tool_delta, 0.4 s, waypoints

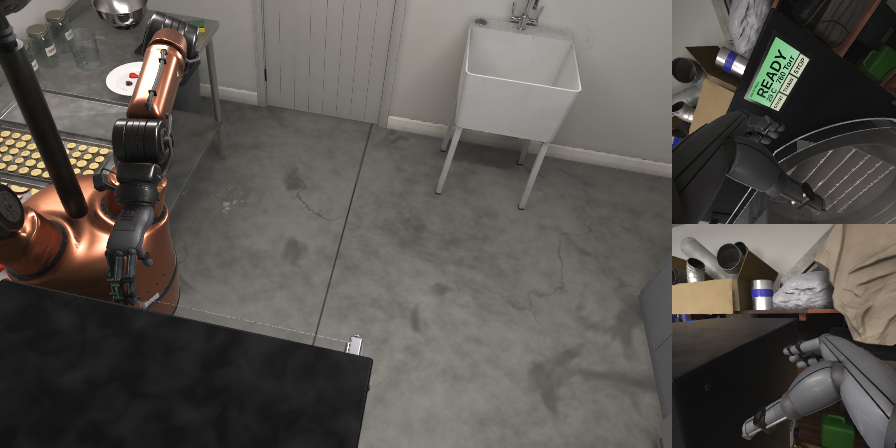R -499 654 407, 74 50 -45, -31 -34 -89, 81, tips 13 -10 103, 18 89 104, 3 90 105, -11 90 102. L -275 716 515, 13 94 -30, 16 28 95, 81, tips 13 10 103, 18 -89 104, 3 -89 105, -11 -90 102. Camera 2330, 4 74 67, 100 -6 0

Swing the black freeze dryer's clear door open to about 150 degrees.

R500500500 L506494503499497508500
